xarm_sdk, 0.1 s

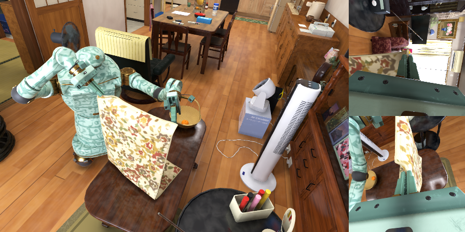R 635 2 1056, 46 54 -70, 66 -74 -14, 3. L 892 258 1025, 89 -40 -21, 8 -32 94, 3. Camera 1501 -81 1598, -69 38 -62, 42 90 9
right.set_servo_cartesian([634.8, 2.4, 1055.6, -168.4, -44.4, 33.3])
right.set_gripper_position(22)
left.set_servo_cartesian([892.0, 257.6, 1025.5, 102.7, -14.8, 62.5])
left.set_gripper_position(27)

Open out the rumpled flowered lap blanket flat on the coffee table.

right.set_servo_cartesian([615.4, 30.1, 1093.8, -162.3, -49.2, 29.9])
right.set_gripper_position(0)
left.set_servo_cartesian([870.7, 288.8, 1065.0, 101.1, -9.9, 63.4])
left.set_gripper_position(0)
